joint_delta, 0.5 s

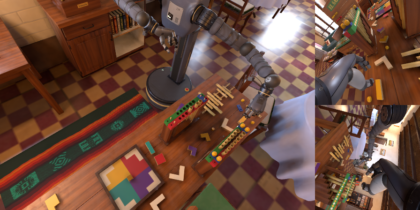R joints 99 5 -88 85 -31 37 53, 427 262 1123, 31 84 -44, -93 35 2, 14, tips 15 27 124, 15 67 125, 6 43 74, -10 40 66, -21 39 60. L joints 129 123 -108 73 87 -67 -34, 249 769 892, 2 0 -100, -96 -28 -2, 32, tips 15 -23 124, 24 -70 125, 6 -70 125, -10 -40 66, -22 -39 60. Torso joints 650. Base. Camera 1035 707 1730, -42 -34 -84, -72 69 8

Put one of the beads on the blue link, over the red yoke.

R499500499500499499499501t500500500i500500500m500500500r500500500l500499499 L498530467470390598683501t500500500i500499500m500500500r500500499l500500500 T501 B500500500
